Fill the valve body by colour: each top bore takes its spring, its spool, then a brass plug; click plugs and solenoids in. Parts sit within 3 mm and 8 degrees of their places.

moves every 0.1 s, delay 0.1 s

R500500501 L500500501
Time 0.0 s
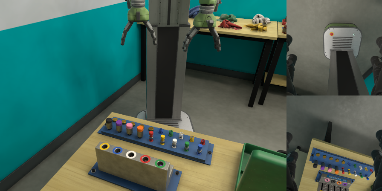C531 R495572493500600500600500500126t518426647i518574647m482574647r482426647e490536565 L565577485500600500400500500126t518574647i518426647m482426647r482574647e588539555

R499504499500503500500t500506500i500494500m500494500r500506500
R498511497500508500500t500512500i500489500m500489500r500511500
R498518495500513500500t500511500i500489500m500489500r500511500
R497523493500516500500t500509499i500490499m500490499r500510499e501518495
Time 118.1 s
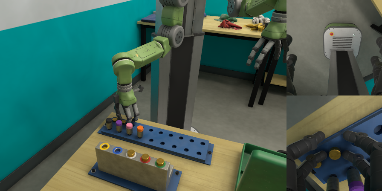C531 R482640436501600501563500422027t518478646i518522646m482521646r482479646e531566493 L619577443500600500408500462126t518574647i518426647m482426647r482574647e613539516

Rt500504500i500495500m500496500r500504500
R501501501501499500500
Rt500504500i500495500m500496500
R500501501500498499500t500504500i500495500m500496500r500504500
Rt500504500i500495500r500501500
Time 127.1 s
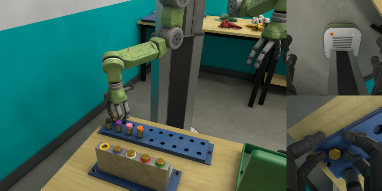C531 R472640440501600501563500422025t518479646i518520647m482521647r482479647e529566489 L619577443500600500408500462126t518574647i518426647m482426647r482574647e613539516

Rt500505500i500495500m500494500r500505500
R501502501501499499500t500505500i500495500m500494500r500506500
R501502501501498499500t500505500i500495500m500499500
Rt500505500i500495500r500501500
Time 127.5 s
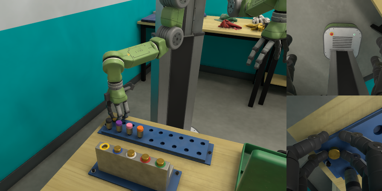C531 R472640440501600501564500423013t518485647i518514647m482517647r482482647e529566489 L619577443500600500408500462126t518574647i518426647m482426647r482574647e613539516

R500502502500498500500t500505500i500495500m500500499
Rt500505500i500495500
R501502501500499499500t500505500i500495500
R501502501500499499500t500505500i500495500
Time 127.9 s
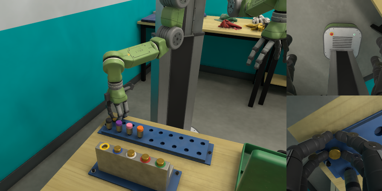C531 R472640440501600501566500424001t518492647i518508647m482518647r482483647e529566489 L619577443500600500408500462126t518574647i518426647m482426647r482574647e613539516

R501502501500498499500t500502499i500496498m500496499r500505499
Rt500505497i500491495m500489497r500511497
Rt500501498i500496497m500494498r500506498
hold
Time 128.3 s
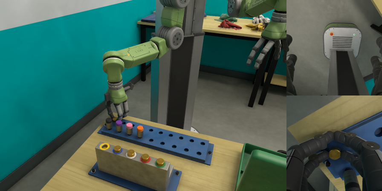C531 R472640440501600501567500426000t518494646i518506646m482517646r482483646e529566489 L619577443500600500408500462126t518574647i518426647m482426647r482574647e613539516

hold
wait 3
R501500501501499499500
hold
R500499501500499500500
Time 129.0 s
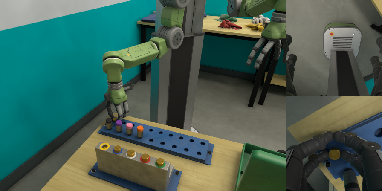C531 R472640440501600501567500426000t518493646i518506646m482517646r482483646e529566489 L619577443500600500408500462126t518574647i518426647m482426647r482574647e613539516

R500497501
R500495501
R500492500
R500482500
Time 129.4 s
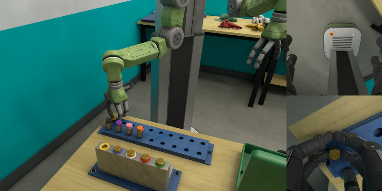C531 R472639440501600501568500427000t518493646i518506646m482517646r482483646e529566489 L619577443500600500408500462126t518574647i518426647m482426647r482574647e613539516

R500471499
R500461492
R501457482
R500464467
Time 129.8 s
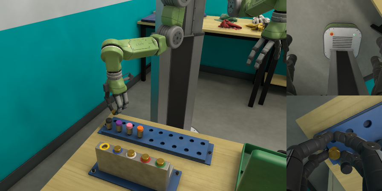C531 R472629439501600501568500427000t518493646i518506646m482517646r482483646e529565489 L619577443500600500408500462126t518574647i518426647m482426647r482574647e613539516

R500475455
R500484448
R501488446
R501489446
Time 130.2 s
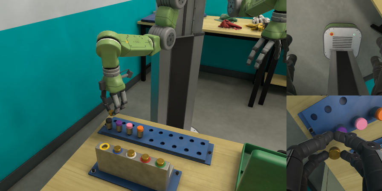C531 R472617422501600501568500427000t518493646i518506646m482517646r482483646e520565480 L619577443500600500408500462126t518574647i518426647m482426647r482574647e613539516

R501489447
R500488447
R500488447
R501489448
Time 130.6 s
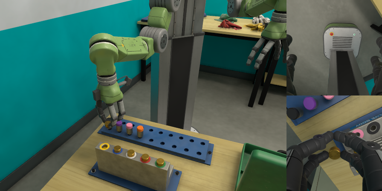C531 R472612396501600502568501427000t518493646i518506646m482517646r482483646e510562463 L619577443500600500408500462126t518574647i518426647m482426647r482574647e613539516

R501491451
R501500465
R500508481
R500509494
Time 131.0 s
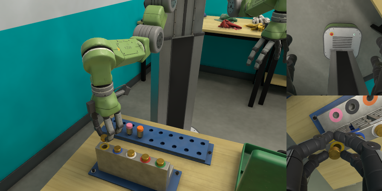C531 R472611378501600502568501427000t518493646i518506646m482517646r482483646e504556447 L619577443500600500408500462126t518574647i518426647m482426647r482574647e613539516

hold
hold
hold
hold
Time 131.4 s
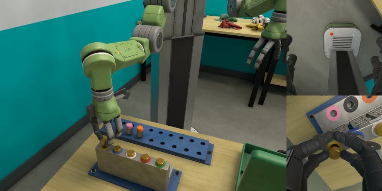C531 R472613377501600501568500427000t518493646i518506646m482517646r482483646e504556446 L619577443500600500408500462126t518574647i518426647m482426647r482574647e613539516

hold
hold
hold
R501501501
R501504501
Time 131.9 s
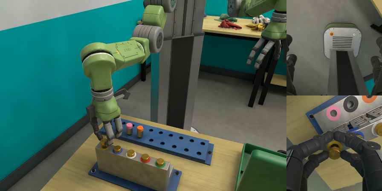C531 R472613377501600501568500427000t518493646i518506646m482517646r482483646e504556446 L619577443500600500408500462126t518574647i518426647m482426647r482574647e613539516

R501506501
R501506500
R501504501
hold
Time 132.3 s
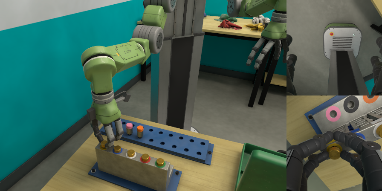C531 R472616377501600501568500427000t518493646i518506646m482517646r482483646e504556446 L619577443500600500408500462126t518574647i518426647m482426647r482574647e613539516

Rm500496499
hold
hold
hold
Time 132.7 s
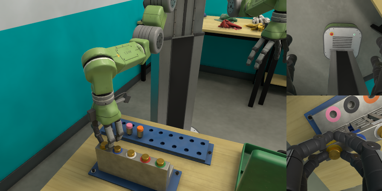C531 R472616377501600501568500427000t518493646i518506646m482517646r482483646e504556446 L619577443500600500408500462126t518574647i518426647m482426647r482574647e613539516

hold
hold
R500498501
R500497501t500500499i500500499m500497499r500505499
Rt500494501i500507501m500499500r500501500
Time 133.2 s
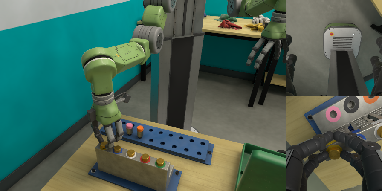C531 R472616377501600501568500427000t518493646i518506646m482517646r482483646e504556446 L619577443500600500408500462126t518574647i518426647m482426647r482574647e613539516

R501496501t500488501i500513501m500502500r500498500
R501492501t500488501i500513501m500503500r500497500
R500488501r500497500
R500487501r500498500
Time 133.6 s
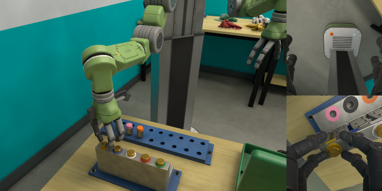C531 R472615377501600501568500427018t518482647i518516646m482519646r482481646e504556446 L619577443500600500408500462126t518574647i518426647m482426647r482574647e613539516

R500489501
R500493501
hold
hold
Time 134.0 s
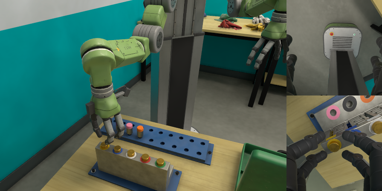C531 R472610377501600501568500427025t518479647i518520647m482521646r482479647e504555446 L619577443500600500408500462126t518574647i518426647m482426647r482574647e613539516

hold
R501500501t500505500i500495500m500496500r500505500
R500501501500500499500
R500501501t500505500i500495500m500496500r500505500
R499501501501500500500t500505500i500495500m500495500r500505500
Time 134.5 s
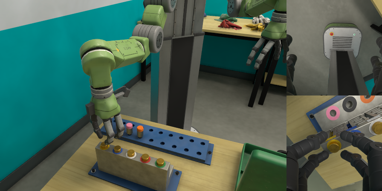C531 R472611377502600501568500427017t518484647i518516647m482518646r482483647e504555445 L619577443500600500408500462126t518574647i518426647m482426647r482574647e613539516

R500501501501500500500t500505500i500495500r500505500
R500501501t500505500i500495500m500495500r500505500
R500501501t500505500i500495500m500495500r500505500
R500501501t500505500i500495500m500495500r500505500
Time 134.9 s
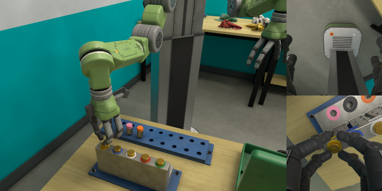C531 R472612377502600502568500427006t518490647i518511647m482513646r482489647e504555445 L619577443500600500408500462126t518574647i518426647m482426647r482574647e613539516

R500502501t500505500i500495500m500495500r500505500
R500503502t500504500i500495500m500495500r500505500
R501506501m500495500
R501510501t500512494i500482491m500484492r500517492
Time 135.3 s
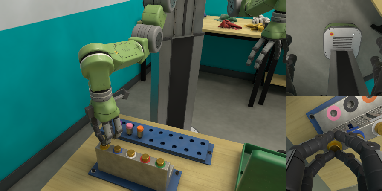C531 R472613377502600502568500427000t518494647i518507647m482508647r482493647e503555445 L619577443500600500408500462126t518574647i518426647m482426647r482574647e613539516

R501514501t500508496i500488494m500490495r500510495
R501520502t500505498i500493497m500495498r500506498
R501520502t500504498i500494497m500496499r500505499
Rt500504498i500494497
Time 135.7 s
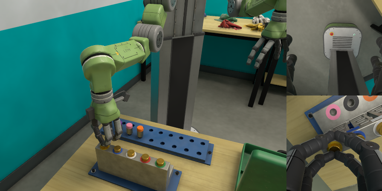C531 R472615377501600500568500426000t518495647i518506647m482506645r482494645e503555445 L619577444500600500408500462126t518574647i518426647m482426647r482574647e613539516

Rt500504498m500497499
R501518502m500497500r500505500
R501516502t500503498i500494498r500504500
R501506502i500495498m500497500
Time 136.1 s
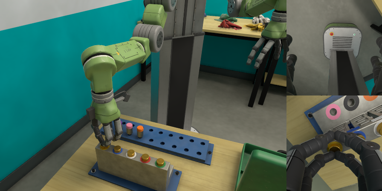C531 R472615377500600500568500426000t518494647i518507647m482506644r482494644e504556445 L619577444500600500408500462126t518574647i518426647m482426647r482574647e613539516

R502495501
R507489499m500498500
R514485496m500497499
R523489494
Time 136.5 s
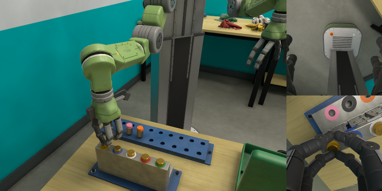C531 R472613376502600502568500426000t518494646i518507647m482507646r482494646e504556445 L619578442500600500408500462126t518574647i518426647m482426647r482574647e613539516

R527495493500500499500
R521502494
R511508496
R504512498t500503498
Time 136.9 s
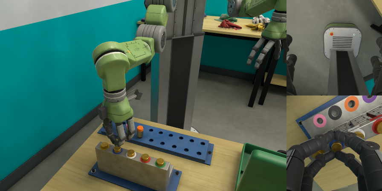C531 R482611373503600502568500427000t518494646i518507647m482507646r482494646e507555443 L619577443500600500408500462126t518574647i518426647m482426647r482574647e613539516

R500513500
R499514501
R500519503i500496498r500503499
R500519503t500503499
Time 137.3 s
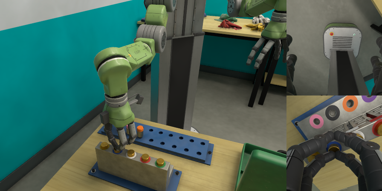C531 R482615372502600501568499426000t518494646i518506647m482507645r482495645e507555443 L619577444500600500408500462126t518574647i518426647m482426647r482574647e613539516

hold
hold
R499506502
R500495502
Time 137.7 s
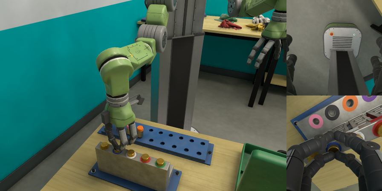C531 R483615372501600500568499426000t518494646i518506647m482507644r482494644e507556444 L620577444500600500408500462126t518574647i518426647m482426647r482574647e613539516

R506489499
R513485496
R522488494
R527495493t500502498
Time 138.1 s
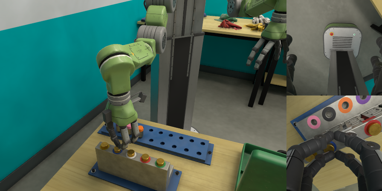C531 R486611370503600502568500426000t518494646i518506647m482507646r482494646e508555443 L618577442500600500408500462126t518574647i518426647m482426647r482574647e613539516

R521503494i500497498
R511508497
R503511499t500503499
R500513500
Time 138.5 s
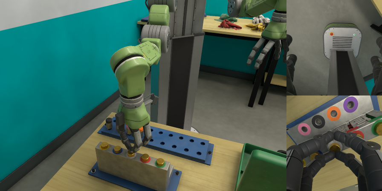C531 R493612368503600503568500427000t518493645i518506646m482507646r482494646e511555441 L619577443500600500408500462126t518574647i518426647m482426647r482574647e613539516

R500515501
R500518503
R500519503
Rm500498500
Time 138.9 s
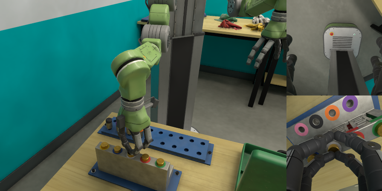C531 R493615368502600501568499426000t518494646i518507646m482507645r482494644e511555441 L619577444500600500408500462126t518574647i518426647m482426647r482574647e613539516

hold
hold
R499505502
R500495502
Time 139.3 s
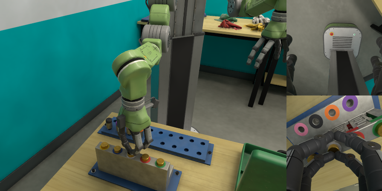C531 R493615368501600500568499426000t518494646i518507646m482507644r482494644e511555441 L619577444500600500408500462126t518574647i518426647m482426647r482574647e613539516

R506488499
R513485496
R522488494t500502499
R527495493
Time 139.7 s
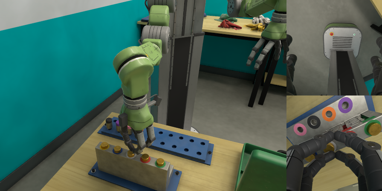C531 R495612366503600502568500426000t518494646i518507646m482508646r482494646e512555440 L619577442500600500408500462126t518574647i518426647m482426647r482574647e613539516

R521503494
R511508497
R503512499
R500513500
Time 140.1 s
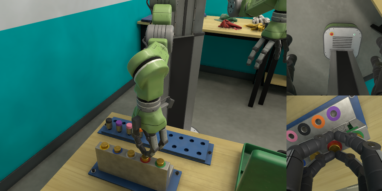C531 R504612364503600502568500426000t518494646i518507646m482508646r482494646e514554438 L619577443500600500408500462126t518574647i518426647m482426647r482574647e613539516

R500514501
R500517503
R500518503
Rr500503500
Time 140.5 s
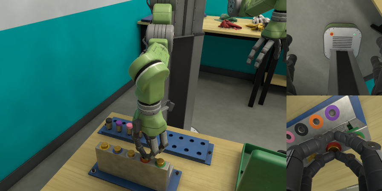C531 R504615363502600500568499426000t518494646i518507646m482507644r482494644e514554438 L619577444500600500408500462126t518574647i518426647m482426647r482574647e613539516

hold
hold
R499505503
R500495502
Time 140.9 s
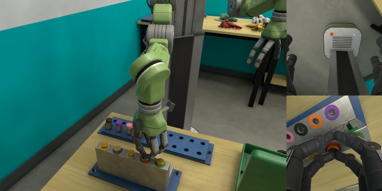C531 R504615363501600500568499426000t518494646i518507646m482507644r482493644e515554439 L619577444500600500408500462126t518574647i518426647m482426647r482574647e613539516

R506488499
R513484496
R522488495
R526495493
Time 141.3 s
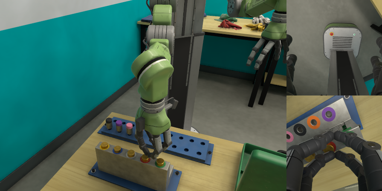C531 R506612362503600502568500427000t518494646i518507646m482508646r482494645e515554437 L619578442500600500408500462126t518574647i518426647m482426647r482574647e613539516

R520503494
R511508496
R504512499m500496499
R501513500
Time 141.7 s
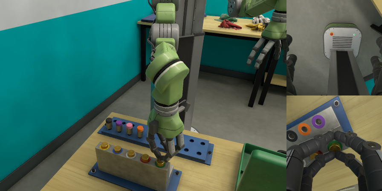C531 R515613359503600503568500426000t518494646i518507646m482507646r482494645e518552435 L619577443500600500408500462126t518574647i518426647m482426647r482574647e613539516

R499515502r500504499
R499518503r500504499
R499519503i500496499
Rm500498500r500504500
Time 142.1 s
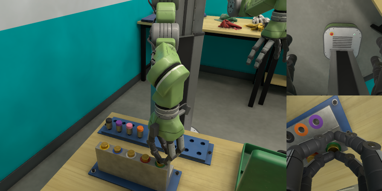C531 R515615359502600500568499426000t518494646i518507646m482506644r482494644e518552434 L619577444500600500408500462126t518574647i518426647m482426647r482574647e613539516

hold
hold
R499504503
R498491505503499499500t500499499i500501499m500502501r500500501
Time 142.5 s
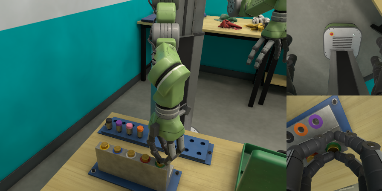C531 R515615359501600500568499426000t518493646i518506646m482507644r482494644e518553435 L619577444500600500408500462126t518574647i518426647m482426647r482574647e613539516

R494484517502496499500t500492500i500508500m500507501r500491501
R488482532500493499500t500487501i500513501m500511501r500487501
R484490548500490500500
R482498554500488501500t500495501
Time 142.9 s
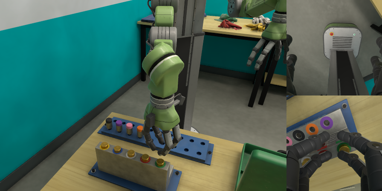C531 R511610367502600501573499431016t518484646i518515647m482515646r482486646e518555441 L619578442500600501408500462126t518574647i518426647m482426647r482574647e613539516

R482505555500487501500i500502500
R481507554500487500500t500501500m500500501r500500501
R481508554500488500500m500499500r500501500
R481508553500488501500t500501500i500499500
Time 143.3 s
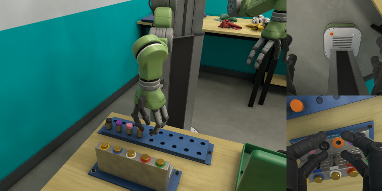C531 R504612390502600500584499445022t518481647i518519647m482519647r482482647e517562461 L619577443500600500408500462126t518574647i518426647m482426647r482574647e613539516

R483512551500488501500
R485518545500489501500t500501500
R490529530500493501500t500501500i500499500m500499500
R496537514
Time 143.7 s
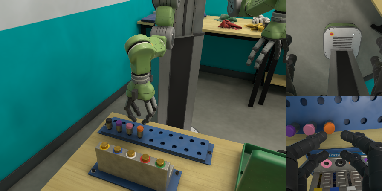C531 R497618409501600500591499459020t518482647i518518647m482518646r482482646e521565480 L619577443500600500408500462126t518574647i518426647m482426647r482574647e613539516

R499534504
R500524501
R500512500
R500504501
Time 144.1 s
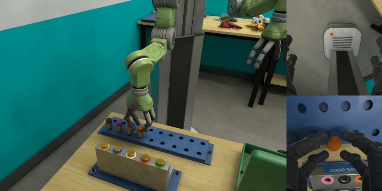C531 R496630410501600500592500460019t518483647i518517647m482517646r482482646e522566483 L619577443500600500408500462126t518574647i518426647m482426647r482574647e613539516

hold
hold
R500499501500499500500t500503500i500496500m500498500r500502500
Rt500505500i500494500m500495500r500505500
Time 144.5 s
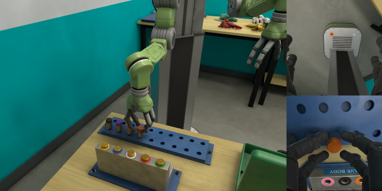C531 R496631411500600500592500460018t518483647i518517647m482517646r482482646e522566483 L619577443500600500408500462126t518574647i518426647m482426647r482574647e613539516

R499500500500499500500t500505500i500494500
R499500500500499500500t500505500i500494500m500495500r500505500
R500500501500498500500t500505500i500494500m500495500r500505500
Rt500505500i500494499m500495500r500505500
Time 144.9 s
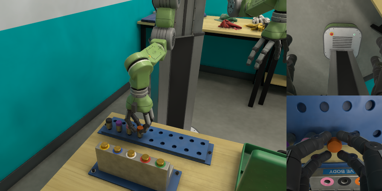C531 R496631410500600500592500462005t518489647i518510647m482512647r482488646e522566483 L619577443500600500408500462126t518574647i518426647m482426647r482574647e613539516

Rt500505500i500494499m500495500r500505500
R500499501499499500500t500504500m500495500r500505500
Rt500501499i500498499m500498499r500502499
R500498501500499500500t500510495i500485493m500486493r500514493
